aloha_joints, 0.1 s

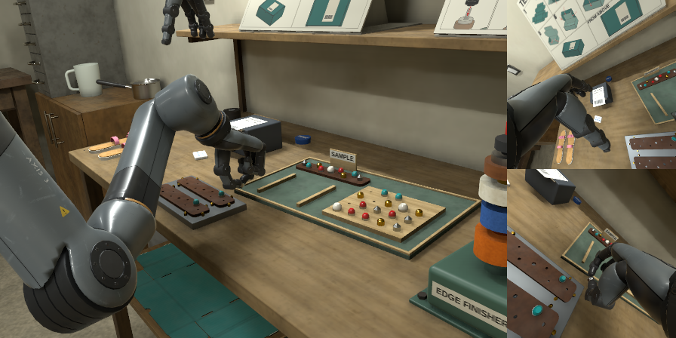R joints 4 30 -19 119 4 -81 43, 543 -259 48, 4 -1 -100, 97 -24 4, 0, tips 17 34 107, 25 56 109, 6 45 64, -14 43 57. L joints 103 30 -70 68 -109 82 -120, 618 -94 323, 0 0 -100, -100 0 0, 96, tips 17 13 122, 29 -106 123, 6 -107 125, -18 -107 121. Torso joints 649. Camera -114 -773 392, 75 56 -35, 57 -82 -8
[1.799, 0.530, -1.228, 1.185, -1.899, 1.431, -2.096, 1.00, 0.017, 0.013, 0.122, 0.029, -0.106, 0.123, 0.006, -0.107, 0.125, -0.018, -0.107, 0.121, 0.078, 0.525, -0.325, 2.072, 0.075, -1.419, 0.755, 0.00, 0.017, 0.034, 0.107, 0.025, 0.056, 0.109, 0.006, 0.045, 0.064, -0.014, 0.043, 0.057, 0.649]

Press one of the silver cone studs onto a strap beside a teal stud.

[1.799, 0.529, -1.228, 1.184, -1.899, 1.430, -2.096, 1.00, 0.017, 0.013, 0.122, 0.029, -0.106, 0.123, 0.006, -0.107, 0.125, -0.018, -0.107, 0.121, 0.046, 0.479, -0.405, 2.101, -0.056, -1.453, 0.857, 0.00, 0.018, 0.039, 0.105, 0.024, 0.049, 0.105, 0.006, 0.045, 0.064, -0.013, 0.043, 0.057, 0.649]
